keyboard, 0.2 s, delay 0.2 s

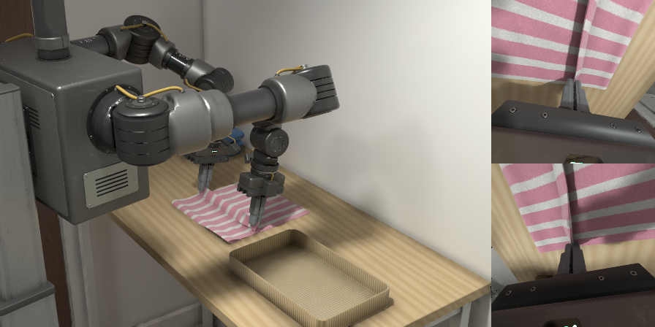R 22 833 1528, -16 98 -12, 78 20 59, 2. L -117 833 1722, -16 98 -13, -78 -21 -59, 2. Base. Camera 867, 0 41 91, 100 0 0

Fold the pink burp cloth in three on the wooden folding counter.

R> a4 r4 s3 x2 L> a4 r4 s3 k1 j1 x2
